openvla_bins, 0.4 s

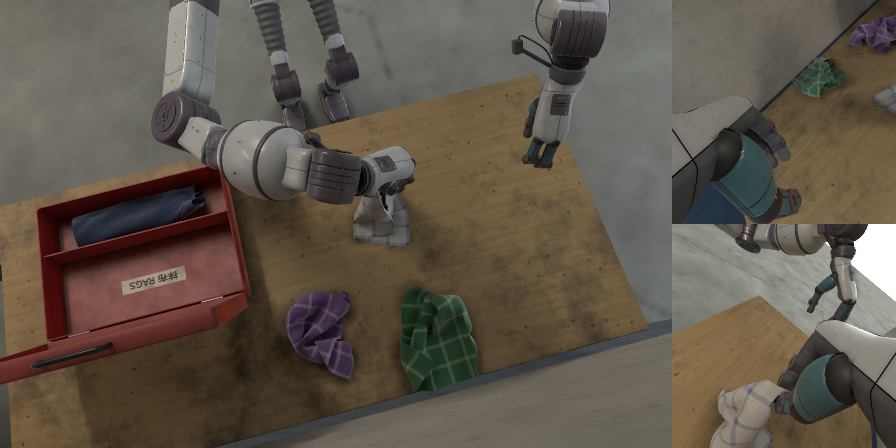R 106 -84 1056, 7 29 96, 90 -43 6, 0, tips 19 52 153, 29 65 155, 5 61 155. L 427 -175 1101, 4 30 95, 5 -95 29, 40, tips 22 -28 153, 30 -88 155, 6 -88 154. Base. Camera 2020, -4 -29 -96

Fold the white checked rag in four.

100 112 173 127 124 132 0 128 128 128 128 128 128 128 128 128 128 128 128 128 128 128 86 128 128 128 128 128 128 128 128 128 128 128 128
